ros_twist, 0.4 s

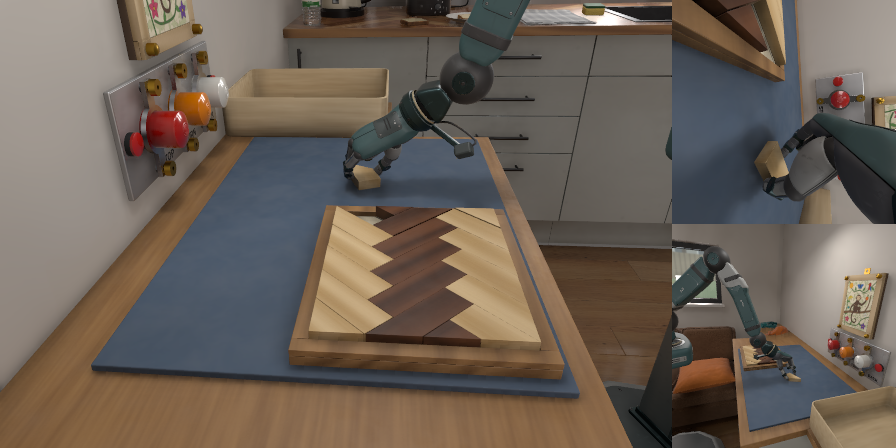R 504 -339 31, 4 -60 -80, 100 4 2, 23, tips 15 19 125, 15 69 126, 6 45 65. Base. Camera 773 446 382, -24 -85 -48, -96 28 -2

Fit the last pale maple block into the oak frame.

twist: {linear: {x: 0.000, y: 0.005, z: 0.002}, angular: {x: -0.53, y: -0.04, z: 0.31}}
gripper: {position: 0.007}
thumb: {thumb_x: 0.000, thumb_y: 0.000, thumb_z: 0.000}
index: {index_x: 0.000, index_y: 0.000, index_z: 0.000}
middle: {middle_x: 0.000, middle_y: 0.000, middle_z: 0.000}
cmd_vel: {linear: {x: 0.000, y: 0.000}, angular: {z: 0.000}}
